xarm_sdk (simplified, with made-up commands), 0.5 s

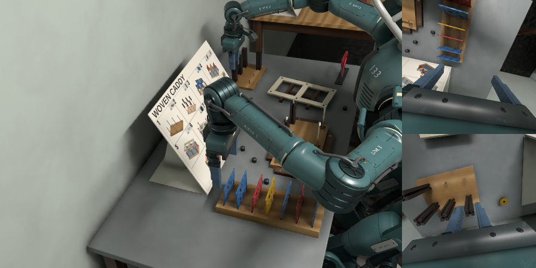R 613 -264 86, 1 0 -100, 5 100 0, 30. L 418 398 215, 0 0 -100, 0 100 0, 110. Base. Camera 141 1118 954, 32 -70 -63, -93 -36 -8
right.set_servo_cartesian([612.9, -264.1, 85.7, 179.9, 0.3, 176.9])
right.set_gripper_position(229)
left.set_servo_cartesian([417.6, 398.4, 215.0, -180.0, 0.0, 180.0])
left.set_gripper_position(850)
base.move(0.0, 0.0, 0.0)

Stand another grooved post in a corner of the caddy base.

right.set_servo_cartesian([612.8, -263.6, 75.0, 179.9, 0.3, 176.4])
left.set_servo_cartesian([417.5, 398.4, 215.0, -180.0, 0.0, 180.0])
base.move(-0.1, -0.1, 0.0)
